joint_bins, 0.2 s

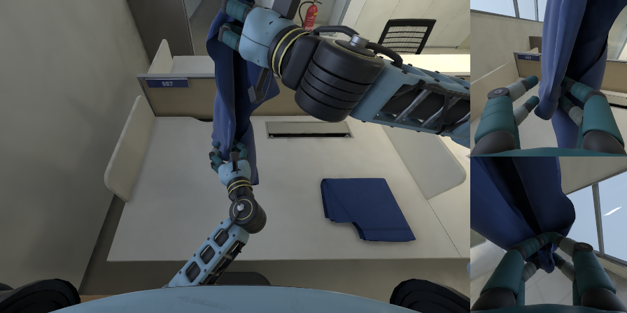R joints 88 43 -72 133 19 -62 2, 505 0 1440, 87 50 -3, -46 83 31, 0, tips 19 -2 131, 19 6 132, -19 9 130, -19 -8 129. L joints -10 -8 -47 106 -83 -61 158, 473 25 1116, 95 25 -17, 25 -97 0, 28, tips 19 21 131, 19 -23 131, -19 -23 131, -19 24 131. Torso joints 886. Base. Head 0 55. Camera 125 -1 1575, 57 0 -82, 0 -100 0

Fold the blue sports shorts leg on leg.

128 128 128 128 128 128 128 0 128 128 128 128 128 128 128 128 128 128 128 128 128 128 128 128 128 128 128 44 128 126 128 128 130 128 128 130 128 128 126 128 128 128 128 128 128 128
